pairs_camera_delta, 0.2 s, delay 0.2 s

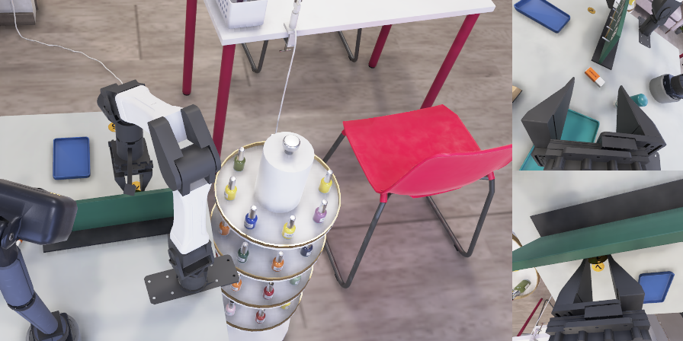R -272 51 1402, -11 67 73, -96 12 -26, 31. L -573 92 1278, 72 20 67, 42 65 -64, 75. Camera 2046, 13 -59 -80

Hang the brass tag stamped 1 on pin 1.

R: position x=+4 y=-5 z=+1 rotation rx=+0.0 ry=+0.1 rz=+0.0 grip=-3
